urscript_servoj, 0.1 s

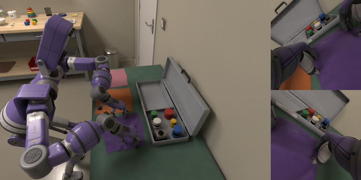R joints 118 84 -82 119 -115 60 -138, 512 -340 828, 0 0 -100, 100 0 0, 37, tips 15 21 124, 21 73 125, 4 73 125, -13 74 121. L joints 126 -4 -91 98 53 -96 100, 477 -159 827, 0 0 -100, -100 0 0, 37, tips 15 -21 124, 21 -73 126, 4 -73 125, -12 -74 122. Torso joints 262. Base. Camera 456 -856 1613, 13 76 -64, 99 -17 0
servoj([2.0569, 1.4639, -1.4347, 2.0853, -2.0013, 1.0559, -2.4068]) # right
rq_move(157) # right
set_thumb([0.015, 0.021, 0.124]) # right
set_index([0.021, 0.073, 0.125]) # right
set_middle([0.004, 0.073, 0.125]) # right
set_ring([-0.013, 0.074, 0.121]) # right
servoj([2.2007, -0.0654, -1.5894, 1.7122, 0.9329, -1.6838, 1.7475]) # left
rq_move(157) # left
set_thumb([0.015, -0.021, 0.124]) # left
set_index([0.021, -0.073, 0.126]) # left
set_middle([0.004, -0.073, 0.125]) # left
set_ring([-0.012, -0.074, 0.122]) # left
set_torso([0.262])
set_base([0.000, 0.000, 0.0000])

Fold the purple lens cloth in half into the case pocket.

servoj([2.0482, 1.4636, -1.4394, 2.0845, -2.0111, 1.0453, -2.4020]) # right
set_ring([-0.013, 0.073, 0.121]) # right
servoj([2.1935, -0.0659, -1.5958, 1.7074, 0.9252, -1.6776, 1.7475]) # left
set_middle([0.004, -0.074, 0.125]) # left
set_base([0.000, 0.000, -0.0001])
